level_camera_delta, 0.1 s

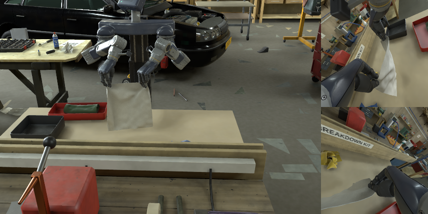R -290 622 1619, 0 100 1, -62 1 -79, 0, tips 17 49 123, 26 47 125, 6 52 126, -10 43 56, -22 42 51. L -92 623 1608, 0 100 0, 82 0 57, 0, tips 15 -40 124, 24 -48 125, 6 -47 125, -10 -43 56, -22 -42 51. Base. Camera 1744, 0 43 90, 100 1 0

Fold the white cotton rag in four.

R500500500t502523488i492487493m498485491r500499500l500500500 L500500500500500500500t504473488i495514494m499512493r500500500l501501500 B500500500
